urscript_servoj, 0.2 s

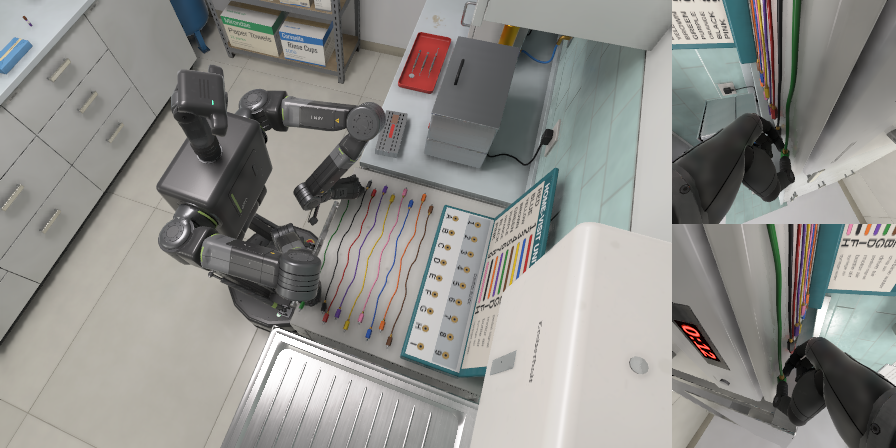R joints 103 2 -142 132 -116 109 -62, 309 -219 9, 0 -82 -58, 100 -1 0, 2, tips 18 34 107, 18 57 108, 6 45 62, -10 43 56, -22 42 51. L joints 102 8 -142 132 63 -111 117, 305 244 8, -7 82 -57, -100 -9 0, 2, tips 18 -35 106, 18 -58 108, 6 -45 62, -10 -43 56, -22 -42 50. Torso joints 280. Base. Camera 589 -435 1222, -21 38 -90, 93 36 -7
servoj([1.8009, 0.0273, -2.4785, 2.3012, -2.0303, 1.8943, -1.0844]) # right
rq_move(250) # right
set_thumb([0.018, 0.034, 0.107]) # right
set_index([0.018, 0.057, 0.108]) # right
set_middle([0.006, 0.045, 0.062]) # right
set_ring([-0.010, 0.043, 0.056]) # right
set_little([-0.022, 0.042, 0.051]) # right
servoj([1.7721, 0.1367, -2.4741, 2.3065, 1.0914, -1.9371, 2.0493]) # left
rq_move(251) # left
set_thumb([0.018, -0.035, 0.106]) # left
set_index([0.018, -0.058, 0.108]) # left
set_middle([0.006, -0.045, 0.062]) # left
set_ring([-0.010, -0.043, 0.056]) # left
set_little([-0.022, -0.042, 0.050]) # left
set_torso([0.280])
set_base([0.000, 0.000, 0.0000])

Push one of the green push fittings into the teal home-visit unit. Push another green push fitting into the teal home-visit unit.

servoj([1.7989, 0.0270, -2.4804, 2.2993, -2.0320, 1.8930, -1.0844]) # right
rq_move(255) # right
set_thumb([0.017, 0.043, 0.102]) # right
set_index([0.020, 0.047, 0.102]) # right
servoj([1.7694, 0.1358, -2.4752, 2.3040, 1.0898, -1.9364, 2.0491]) # left
rq_move(255) # left
set_thumb([0.019, -0.043, 0.102]) # left
set_index([0.020, -0.050, 0.104]) # left
set_little([-0.021, -0.041, 0.051]) # left
